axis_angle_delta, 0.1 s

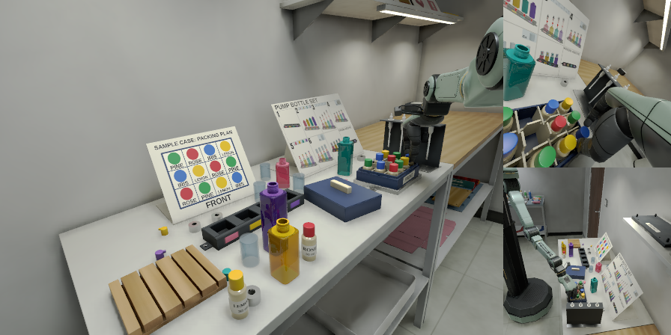R 726 -386 89, 7 -5 -100, 86 -50 9, 13, tips 19 34 148, 21 79 150, 8 52 81, -13 49 73. Base. Camera 22 320 378, 92 -21 -33, -25 -97 -7

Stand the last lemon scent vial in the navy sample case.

position: -0.2 0.5 2.2; gripper: 1.5; thumb: 0.0 -0.1 0.0; index: 0.0 0.1 0.0; middle: 0.0 0.0 0.5; ring: 0.0 -0.1 0.6
